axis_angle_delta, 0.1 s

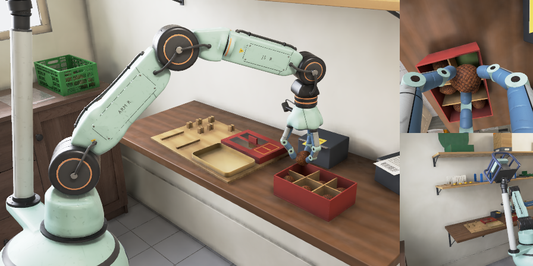R 506 -280 106, 1 1 -100, 69 -72 0, 34, tips 0 -25 147, 22 13 147, -22 12 146. Base. Camera -412 -925 675, 59 70 -41, 75 -66 -5

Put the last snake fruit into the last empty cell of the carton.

position: -0.1 -0.1 -1.0; rotation: -0.40 -0.85 -0.34 0.1; gripper: 2.0; thumb: 0.0 0.6 -0.2; index: -0.8 -0.5 -0.3; middle: 0.7 -0.3 -0.3
